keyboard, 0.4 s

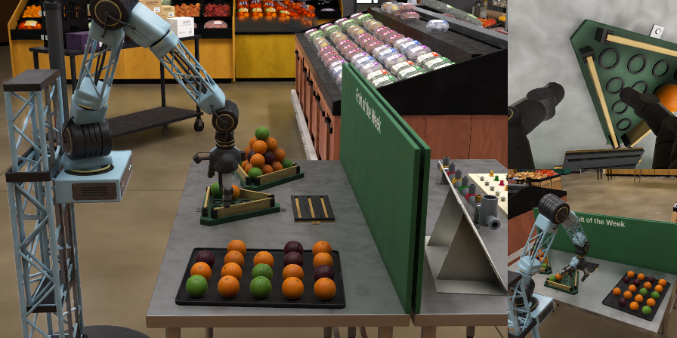R -100 741 2229, -4 97 22, -18 -22 96, 67, tips 0 -46 176, 30 119 162, 0 44 178, -30 124 158. Base. Camera 845, 0 28 96, 100 1 0

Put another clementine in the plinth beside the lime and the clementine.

> d15 s97 k5 q6 l1 index 0 2 -2
